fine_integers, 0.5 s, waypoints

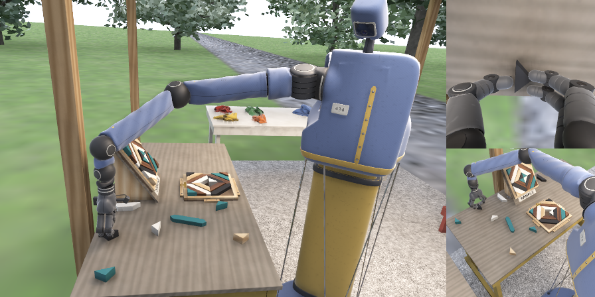R 747 -758 875, 0 -1 -100, 82 57 -1, 25, tips 0 -25 159, 15 23 160, -15 23 160. Base. Camera 1479 119 1659, -83 -44 -35, -49 87 6
74691,-75766,87519,14540,27845,-138,2532,0,-2480,15884,1517,2294,15979,-1517,2312,16003,0,0,0

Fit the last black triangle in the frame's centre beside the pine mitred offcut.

74668,-75771,86956,14530,27837,-136,1259,0,-2025,15885,1517,1660,15981,-1517,1652,16003,1,0,0
